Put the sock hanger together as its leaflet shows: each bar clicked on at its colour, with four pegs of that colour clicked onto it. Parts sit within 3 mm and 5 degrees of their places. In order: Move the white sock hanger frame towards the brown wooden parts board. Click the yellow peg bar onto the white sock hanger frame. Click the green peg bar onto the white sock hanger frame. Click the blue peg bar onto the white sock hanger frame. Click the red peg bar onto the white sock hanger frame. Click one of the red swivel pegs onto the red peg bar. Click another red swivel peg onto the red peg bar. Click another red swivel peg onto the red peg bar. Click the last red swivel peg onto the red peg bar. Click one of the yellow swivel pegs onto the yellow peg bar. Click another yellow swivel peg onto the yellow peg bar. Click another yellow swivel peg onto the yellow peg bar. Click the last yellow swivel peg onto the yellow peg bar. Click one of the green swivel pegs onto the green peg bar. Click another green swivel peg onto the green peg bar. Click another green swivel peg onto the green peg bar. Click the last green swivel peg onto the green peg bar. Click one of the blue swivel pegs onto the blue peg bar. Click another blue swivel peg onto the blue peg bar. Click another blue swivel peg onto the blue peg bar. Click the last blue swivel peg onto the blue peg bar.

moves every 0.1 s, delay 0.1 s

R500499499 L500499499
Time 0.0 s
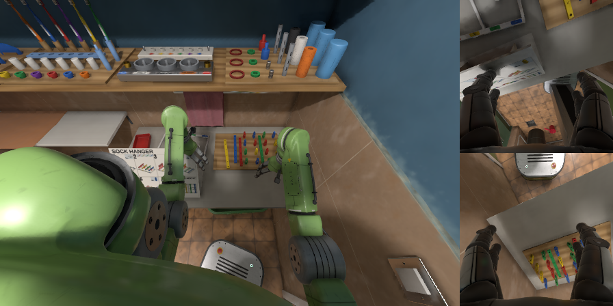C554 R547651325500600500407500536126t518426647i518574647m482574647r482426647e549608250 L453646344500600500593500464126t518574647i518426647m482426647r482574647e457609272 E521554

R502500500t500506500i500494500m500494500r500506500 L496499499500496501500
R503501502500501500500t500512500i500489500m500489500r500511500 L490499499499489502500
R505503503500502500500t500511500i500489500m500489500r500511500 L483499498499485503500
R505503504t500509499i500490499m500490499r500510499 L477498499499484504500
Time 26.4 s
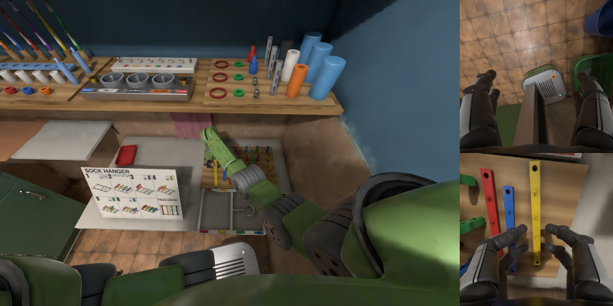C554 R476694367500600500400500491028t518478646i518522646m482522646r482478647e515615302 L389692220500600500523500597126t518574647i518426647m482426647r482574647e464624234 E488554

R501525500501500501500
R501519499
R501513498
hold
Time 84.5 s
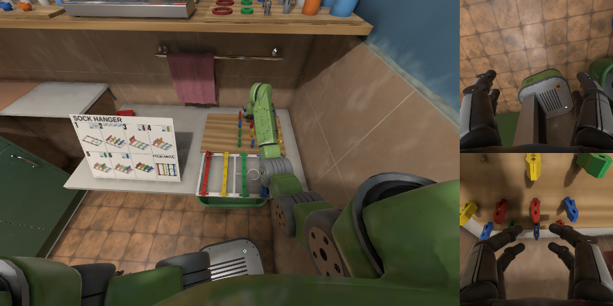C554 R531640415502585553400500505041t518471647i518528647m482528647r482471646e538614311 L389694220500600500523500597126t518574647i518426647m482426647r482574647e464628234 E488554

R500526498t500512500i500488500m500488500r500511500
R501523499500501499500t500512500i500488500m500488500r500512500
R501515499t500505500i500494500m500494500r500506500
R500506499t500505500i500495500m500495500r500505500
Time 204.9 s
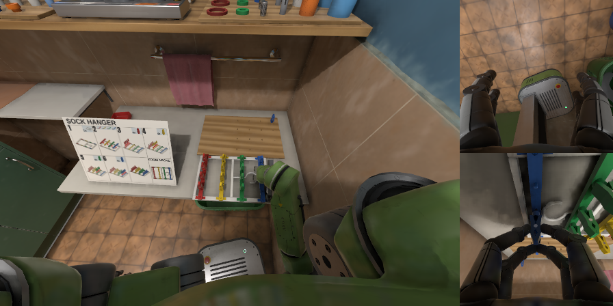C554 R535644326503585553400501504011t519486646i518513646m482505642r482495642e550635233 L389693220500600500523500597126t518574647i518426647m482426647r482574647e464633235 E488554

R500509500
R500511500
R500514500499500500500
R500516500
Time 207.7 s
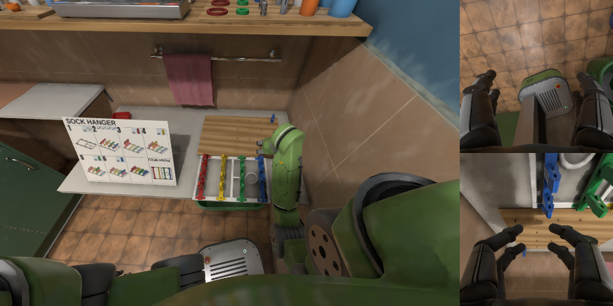C554 R543635355503586551400502504041t519472646i518529646m482528646r482472646e544632262 L389693220500600500523500597126t518574647i518426647m482426647r482574647e464633235 E488554

R515500550
R514500550501500501500
R514499550
R514499550
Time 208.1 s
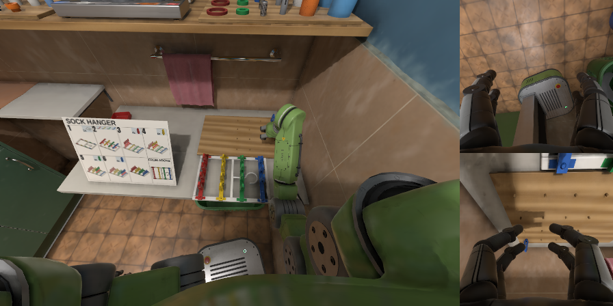C554 R549635376503586551400501504042t519472646i518529646m482528646r482472646e545629281 L389693220500600500523500597126t518574647i518426647m482426647r482574647e464633235 E488554

R514499550
R514500550
R514500550
R515499550
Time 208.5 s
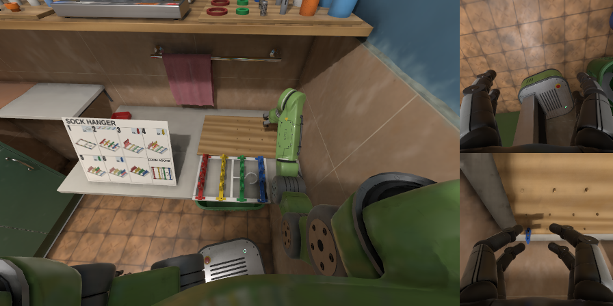C554 R555635397503586551400501504042t519472646i518529646m482528646r482472646e548622298 L389693220500600500523500597126t518574647i518426647m482426647r482574647e464633234 E488554

R514499549502501501500
R513501547
R511503541
R509505534
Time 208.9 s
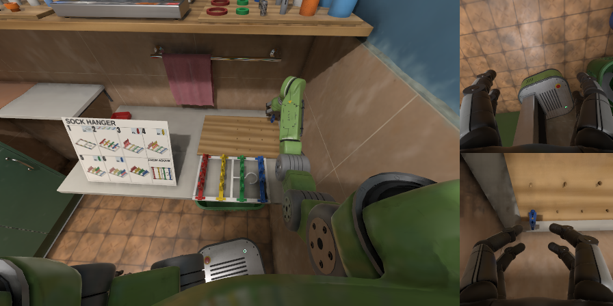C554 R561635418502586551400500505042t519472646i518529646m482528646r482472646e551611313 L389693220500600500523500597126t518574647i518426647m482426647r482574647e464633234 E488554

R506508523
R503510514
R500508506
hold
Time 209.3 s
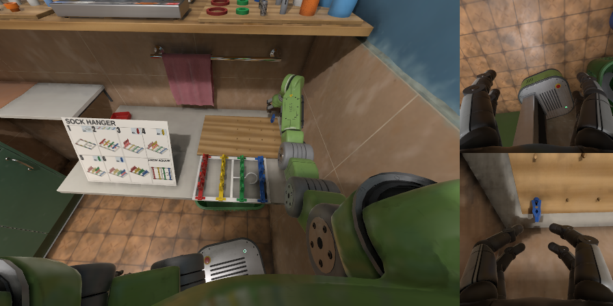C554 R564638427502586552400500505042t519472646i518529646m482528646r482472646e553604320 L389693220500600500523500597126t518574647i518426647m482426647r482574647e464633234 E488554

R499500499
hold
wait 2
R499499499
hold
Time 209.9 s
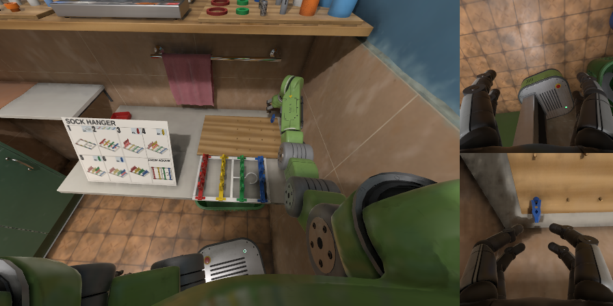C554 R563639427502585552400500505042t519472646i518529646m482528646r482472646e553605320 L389693220500600500523500597126t518574647i518426647m482426647r482574647e464633234 E488554

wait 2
R499512498t500504500i500495500m500495500r500505500
R499524498t500510500i500489500m500489500r500511500
R499527498t500511500i500488500m500488500r500512500
R499519499t500511500i500488500m500488500r500512500
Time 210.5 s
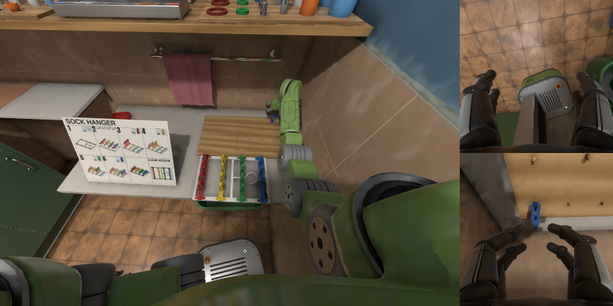C554 R563644427502585552400500505033t519476646i518525647m482524647r482476646e553606319 L389693220500600500523500597126t518574647i518426647m482426647r482574647e464633234 E488554

R500510499t500502500i500496499m500496499r500504499
R500501499t500511496i500483493m500483493r500516493
R500486499t500520490i500471485m500472485r500528485
R499472498t500527486i500465479m500467479r500533480
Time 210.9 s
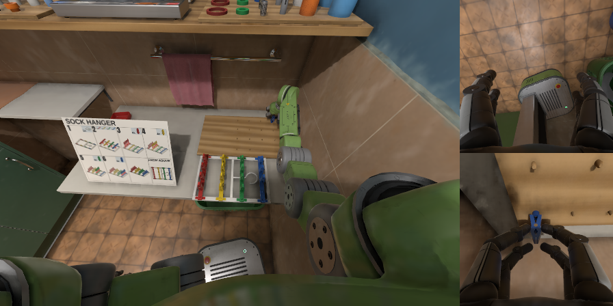C554 R563649427502585552400500505014t519485646i518514646m482511645r482488645e553608318 L389693220500600500523500597126t518574647i518426647m482426647r482574647e464633234 E488554

R499461495m500474483r500526483
R497457490i500465479m500473483r500526484
R494462475
R490473460
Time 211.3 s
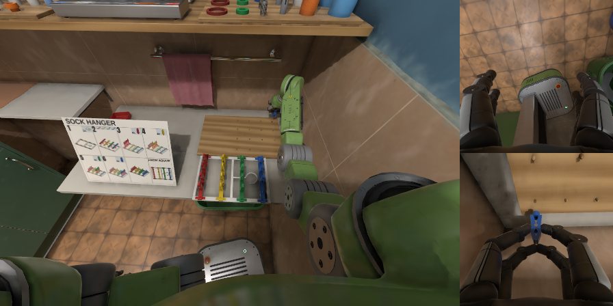C554 R563635425502585553400500505011t519487645i518513645m482505642r482495642e553605319 L389693220500600500523500597126t518574647i518426647m482426647r482574647e464633234 E488554

R487485450
R486493447
R486499446
R487501446
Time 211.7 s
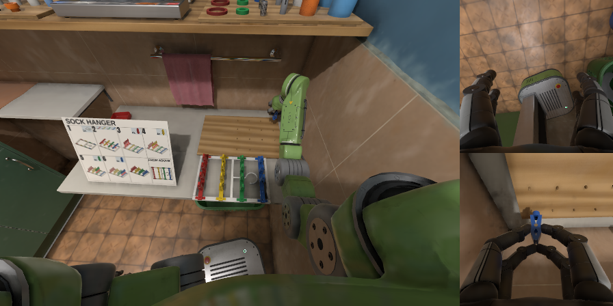C554 R558627407502585553400500505011t519487645i518513645m482505642r482495642e550615308 L389693220500600500523500597126t518574647i518426647m482426647r482574647e464633234 E488554

R486501446
R486500446
R486500446
R487501445
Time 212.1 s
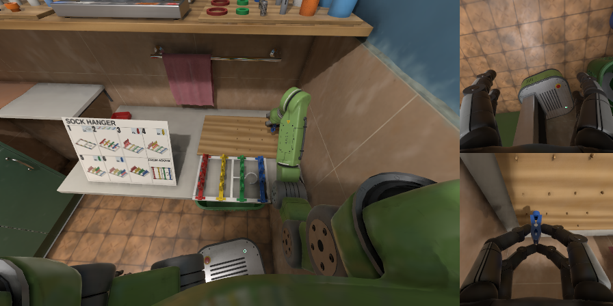C554 R552627384502584554400500505011t519487645i518513645m482505642r482495642e547624292 L389693220500600500523500597126t518574647i518426647m482426647r482574647e464633234 E488554

R486501445
R486501446
R486501446498499500500
R487501446
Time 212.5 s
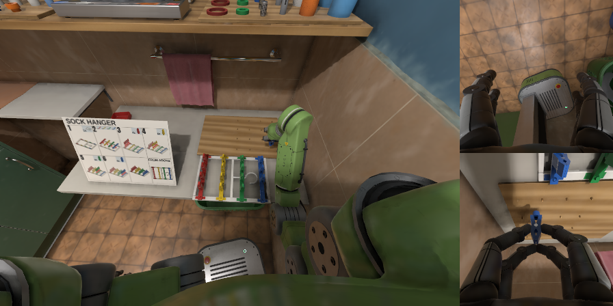C554 R547627362502584553400500505011t519487645i518513645m482505642r482495642e545629274 L389693220500600500523500597126t518574647i518426647m482426647r482574647e464633235 E488554

R487501446
R487501445
R486501445
R487503447
